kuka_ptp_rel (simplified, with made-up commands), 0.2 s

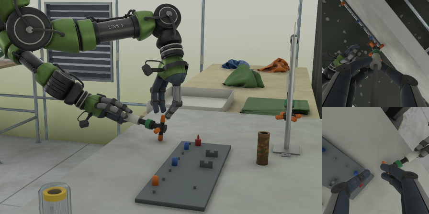R joints -15 14 84 -28 -94 -108, 538 -120 109, -16 16 -98, -48 85 21, 23, tips 0 -20 145, 12 20 147, -12 20 147. L joints -41 -21 87 -66 -36 30, 435 17 62, 83 -54 -13, 30 63 -71, 10, tips 0 17 145, 12 -14 145, -12 -6 145. Torso joints 820. Base. Camera 454 -1258 380, 6 97 -22, 100 -6 1

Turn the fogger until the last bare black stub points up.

R: PTP_REL {A1 4.88, A2 -2.66, A3 2.78, A4 0.30, A5 3.44, A6 -5.17}
R: GRIP(22.7)
L: PTP_REL {A1 -1.86, A2 0.21, A3 -0.27, A4 -5.57, A5 -4.08, A6 -0.20}
L: GRIP(0.4)
